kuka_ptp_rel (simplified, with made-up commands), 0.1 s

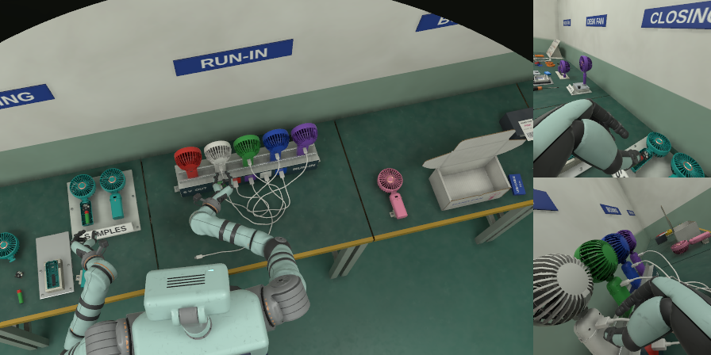R joints 38 14 -57 74 100 116 -38, 564 -146 163, 98 -3 -21, -3 -100 0, 11, tips 12 23 105, 13 56 106, 5 37 62. L joints -2 33 -9 144 134 108 -100, 401 310 277, 78 -25 -58, -29 -96 1, 11, tips 13 -23 104, 13 -56 106, 5 -36 62. Torso joints 373. Base. Camera -224 -93 1894, 39 -11 -91, -22 -97 2

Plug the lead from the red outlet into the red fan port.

R: PTP_REL {A1 -0.85, A2 0.67, A3 0.17, A4 2.94, A5 -1.62, A6 1.73, A7 -2.63}
R: GRIP(10.7)
L: PTP_REL {A1 -0.07, A2 0.01, A3 0.00, A4 0.11, A5 -0.04, A6 0.03, A7 0.00}
L: GRIP(11.1)
